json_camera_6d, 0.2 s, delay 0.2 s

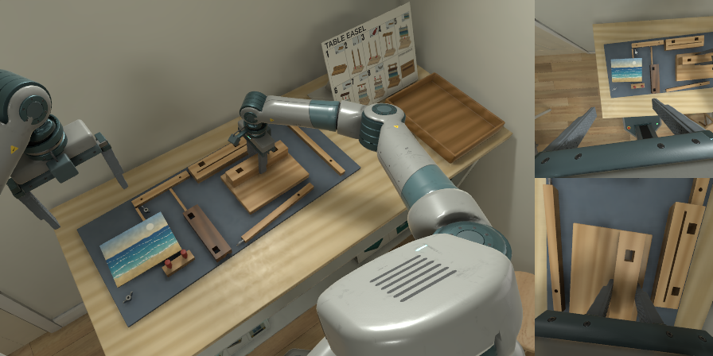R -32 -46 1260, 1 56 83, -60 -66 46, 44. L -341 43 730, 1 57 82, 77 -53 36, 128. Base. Camera 1061, -1 -57 -82
{"right": {"position": [-0.032, -0.046, 1.260], "rotation": [-0.802, 0.497, -0.331, -0.597, -0.659, 0.457], "gripper": 0.044}, "left": {"position": [-0.341, 0.043, 0.730], "rotation": [-0.635, -0.633, 0.443, 0.773, -0.525, 0.357], "gripper": 0.128}, "base": [0.000, 0.000, 0.000]}

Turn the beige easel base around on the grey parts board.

{"right": {"position": [-0.032, -0.045, 1.261], "rotation": [-0.802, 0.497, -0.331, -0.597, -0.656, 0.462], "gripper": 0.034}, "left": {"position": [-0.340, 0.043, 0.729], "rotation": [-0.635, -0.634, 0.442, 0.773, -0.526, 0.356], "gripper": 0.128}, "base": [0.000, 0.000, 0.000]}
